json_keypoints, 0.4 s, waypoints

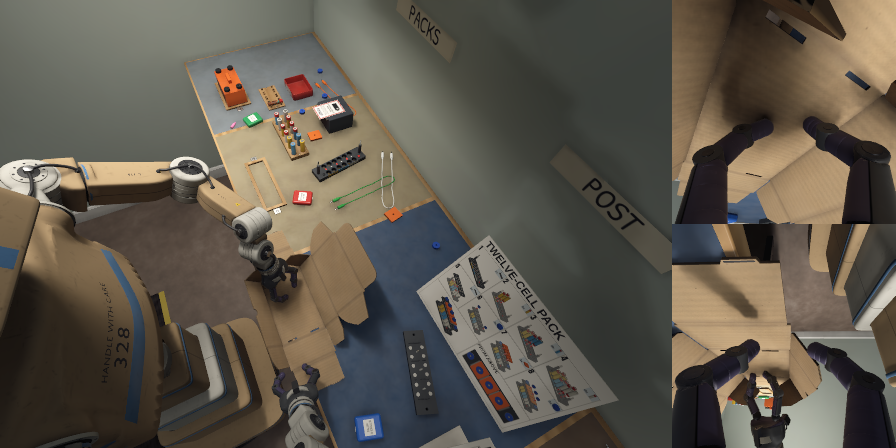R 352 -188 890, 6 61 -79, -100 9 0, 46, tips 0 -32 146, 0 30 147. L 423 35 867, 19 -25 -95, 83 56 1, 27, tips 0 26 145, 0 -18 144. Base. Camera 382 -319 1869, 24 44 -86, 90 -43 3
{"right": {"points": [345.3, -261.8, 984.5, 384.6, -191.0, 890.1, 319.2, -185.2, 890.0], "thumb": [0.0, -31.7, 146.3], "index": [0.0, 30.5, 146.7]}, "left": {"points": [400.6, 65.9, 981.3, 442.7, 48.5, 867.7, 403.5, 22.1, 867.1], "thumb": [0.0, 26.4, 144.5], "index": [0.0, -17.6, 143.5]}, "base": [0.0, 0.0, 0.000]}

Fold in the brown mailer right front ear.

{"right": {"points": [335.6, -233.0, 973.7, 374.8, -161.9, 879.3, 308.8, -156.3, 879.4], "thumb": [0.0, -32.0, 146.3], "index": [0.0, 30.9, 146.7]}, "left": {"points": [397.6, 65.5, 976.4, 447.8, 53.9, 862.5, 389.5, 14.9, 862.4], "thumb": [0.0, 34.2, 146.8], "index": [0.0, -32.9, 147.0]}, "base": [0.0, -0.1, 0.000]}
